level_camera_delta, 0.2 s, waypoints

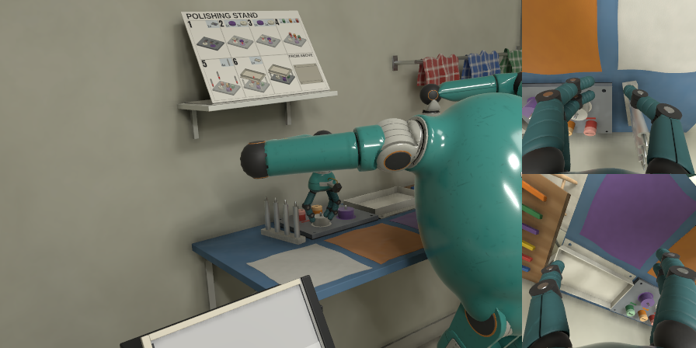R 561 377 1726, 0 100 -1, -39 -1 -92, 126, tips 0 -75 146, 12 74 147, -12 74 147. L 149 469 1502, -7 99 14, -88 1 -47, 41, tips 0 30 146, 12 -28 147, -12 -28 147. Base. Camera 558, -2 21 98, 100 7 0

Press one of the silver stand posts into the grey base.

R500500500 L471507484501496501499t500499500i500500501m500500501 B500500500
